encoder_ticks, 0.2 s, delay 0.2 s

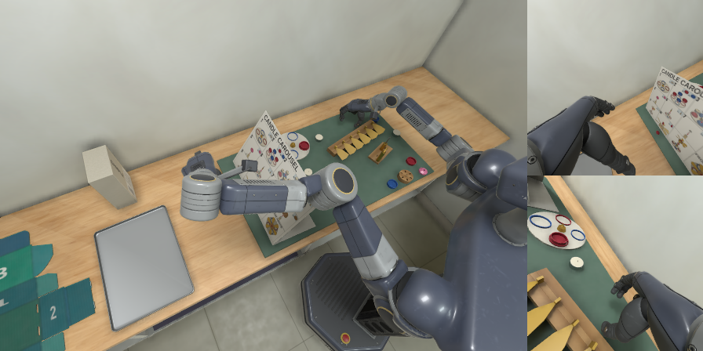R joints 75 62 -69 82 63 -66 -9, 538 -435 86, 2 -1 -100, 99 11 2, 53, tips 15 13 124, 24 81 125, 7 81 125, -10 40 66, -21 39 59. L joints -8 111 75 59 -55 -107 -57, 601 289 388, 2 -23 -97, -93 35 -10, 96, tips 15 12 123, 21 -106 124, 4 -106 125, -13 -107 122, -28 -104 102. Torso joints 536. Base. Camera 297 474 981, 32 -40 -86, -74 -67 4
2898,2754,1258,2983,2767,1296,1948,53,15,13,124,24,81,125,7,81,125,-10,40,66,-21,39,59,1952,3315,2900,2723,1423,833,1405,96,15,12,123,21,-106,124,4,-106,125,-13,-107,122,-28,-104,102,536,0,0,2048

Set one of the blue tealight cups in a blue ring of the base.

2962,2775,1313,2858,2870,1266,1744,52,15,13,124,24,81,125,7,81,125,-10,40,66,-21,39,59,1952,3314,2900,2724,1423,834,1404,96,15,12,123,21,-106,124,4,-106,125,-13,-107,122,-28,-104,102,537,0,0,2048
